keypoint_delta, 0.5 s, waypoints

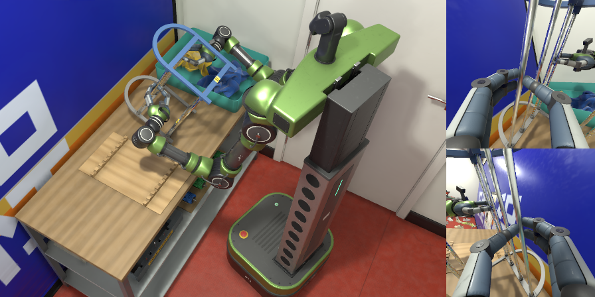R -126 1340 1490, -85 -22 -48, -39 -35 85, 3, tips 0 -10 144, 12 9 146, -12 10 147. L -230 1341 1302, -14 -26 95, 92 31 23, 3, tips 0 10 144, 12 -9 146, -12 -10 146. Base. Camera 2496, 2 80 60, 100 -3 0

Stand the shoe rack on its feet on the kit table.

R512517489523461489532454477t500532479i500474486m500472485 L508520487524454483538448482t500469480i500526485m500527485 B500500500
